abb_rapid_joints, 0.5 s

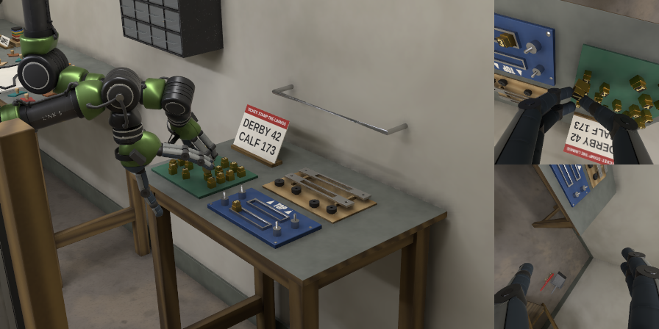R joints 2 -31 134 0 -102 0, 361 -231 229, 67 -2 -74, 74 -2 67, 126, tips 0 -75 146, 12 74 147, -12 74 147. L joints -17 -10 96 -35 -97 -27, 437 214 90, 46 11 -88, -56 80 -19, 6, tips 0 12 145, 12 -13 147, -12 -8 145. Torso joints 825. Base. Camera 349 -1615 888, 10 91 -41, 99 -13 -4
T_ROB_R: MoveAbsJ [2.1,-30.6,134.5,0.0,-101.6,-0.4], vmax, fine, tool0;
T_ROB_R: g_MoveTo 126.1;
T_ROB_R: Set_thumb [0.0,-74.9,145.6];
T_ROB_R: Set_index [11.5,73.7,146.7];
T_ROB_R: Set_middle [-11.5,73.7,146.7];
T_ROB_L: MoveAbsJ [-16.8,-10.4,96.2,-35.3,-97.2,-27.3], vmax, fine, tool0;
T_ROB_L: g_MoveTo 5.6;
T_ROB_L: Set_thumb [0.0,12.2,144.6];
T_ROB_L: Set_index [11.5,-13.2,147.0];
T_ROB_L: Set_middle [-11.5,-7.9,144.9];
Set_torso [824.9];
Set_base [0.0,0.0,0.0];

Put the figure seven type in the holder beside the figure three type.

T_ROB_R: Set_index [11.5,73.6,146.8];
T_ROB_R: Set_middle [-11.5,73.6,146.8];
T_ROB_L: MoveAbsJ [-22.1,-3.4,90.7,-31.9,-73.1,-73.1], vmax, fine, tool0;
T_ROB_L: g_MoveTo 0.0;
T_ROB_L: Set_thumb [0.0,8.9,143.5];
T_ROB_L: Set_index [11.5,-7.2,144.9];
T_ROB_L: Set_middle [-11.5,-7.6,144.8];
Set_base [0.0,-0.1,0.0];
